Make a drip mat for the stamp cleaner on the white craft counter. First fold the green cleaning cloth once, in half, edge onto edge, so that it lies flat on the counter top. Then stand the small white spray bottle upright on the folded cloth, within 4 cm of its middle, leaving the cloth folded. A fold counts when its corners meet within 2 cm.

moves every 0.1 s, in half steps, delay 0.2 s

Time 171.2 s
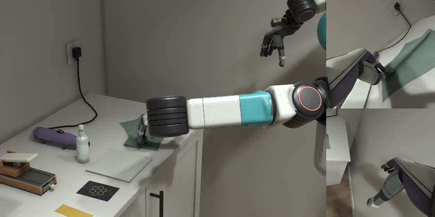C523 R595611619500600500467500594093t515490622i521603619m504605623r487605619l472601598e683539593 L485669578453587515583550474000t515460622i522448620m504451623r488452620l472450606e502608493

L498500499500500500500
hold
L500498497
hold
Lt501490495i499501499m500498499r499493501l499494501
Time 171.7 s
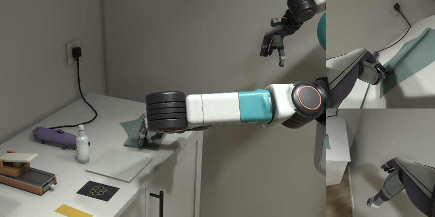C523 R595611620500600500467500594093t515490622i521603619m504605623r487605619l472601598e683539593 L485670578452587515583550474000t515460622i522448620m504451623r488452620l472450606e502608493

L500498500t500508499i499487502m500487501r499480502l498484502
L500494500t500520500i499478503m500473501r500476500l500475501
L503492500t500525501i499480502m501478500r500480499l501478500
L504488498t500517500i500485500m501488498r501490498
L504482498t500508500i500494500m500494499r501493499l501493499
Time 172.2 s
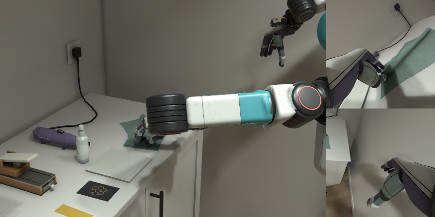C523 R595611620500600500466500594093t515490622i521603619m504605623r487605619l472601598e683539593 L485669578452587515583550474030t515475622i521429623m504429624r487429620l471427608e502608492

R501498498 L503468500500498500500l501498500
L502458507500496497500r500497500l501499500
L491462524499490492500
L479472540498484486500t500499500e490420568
L472482555499480482500l500499500
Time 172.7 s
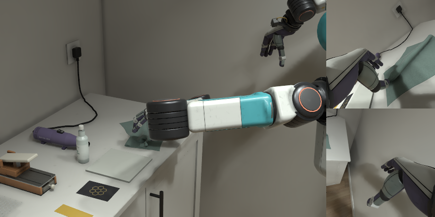C523 R595611619500600500467500594093t515490622i521603619m504605623r487605619l472601598e683539593 L485661580455588513585547477044t515483622i521423623m504423623r488422620l473421607e502606493

L470492561500478477500
L470492563500478477500
L472494562499476479500
L472494562499476479500
L470494563502478478500
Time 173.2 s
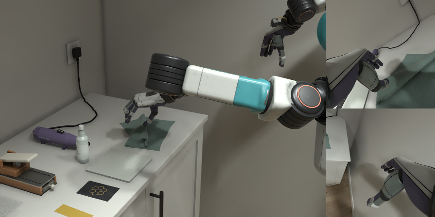C523 R595611619500600500466500594093t515490622i521603619m504605623r487605619l472601598e683539593 L478658596471596504596529496043t515482622i521423623m504423623r487422620l473421607e503588518

L470494561502478478500
L469496559499478479500
L470496558500478480500
L471494553501478483500
L478494541501484486500
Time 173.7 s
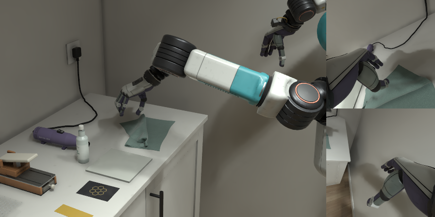C523 R595611620500600500467500594093t515490622i521603619m504605623r487605619l472601598e683539593 L470658614491600500598508518043t515482622i521423623m504423623r487422620l473421607e509586540

L486496527500490490500
L492498514501494496500
L498498506
L500496503
hold
